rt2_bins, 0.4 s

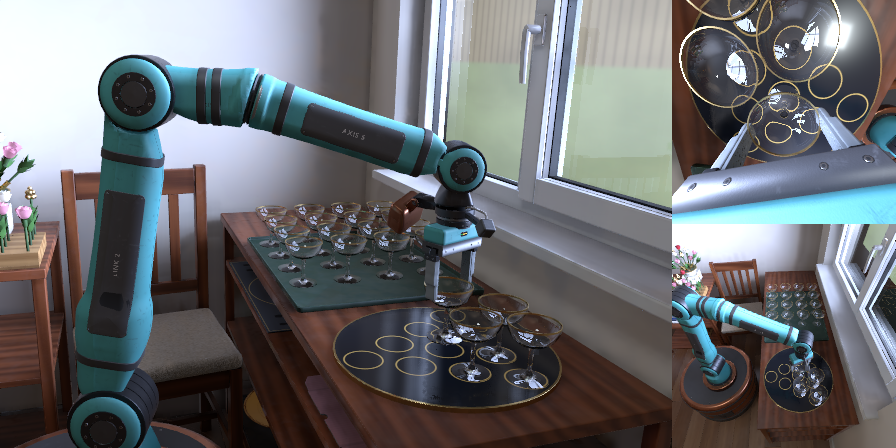R 646 198 893, 0 0 -100, -54 -84 0, 86. Base. Camera 743 -934 1295, -26 93 -25, 96 28 3

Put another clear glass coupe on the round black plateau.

0 129 128 114 128 128 128 65 128 128 128
